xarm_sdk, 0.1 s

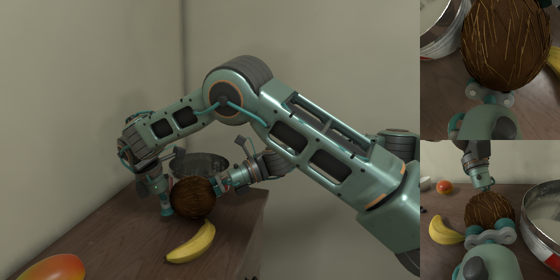R 546 380 870, 25 90 -35, 97 -26 4, 40. L 571 482 828, -4 -36 -93, -97 25 -5, 40. Camera -158 715 1270, 85 -41 -33, -43 -90 0
right.set_servo_cartesian([545.9, 380.1, 869.7, 173.5, -69.2, 81.2])
right.set_gripper_position(850)
left.set_servo_cartesian([570.8, 481.8, 827.9, -176.9, -21.0, -105.4])
left.set_gripper_position(850)

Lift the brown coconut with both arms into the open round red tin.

right.set_servo_cartesian([546.0, 391.3, 866.4, 173.8, -69.1, 81.0])
left.set_servo_cartesian([570.8, 472.0, 833.6, -176.9, -21.2, -105.6])
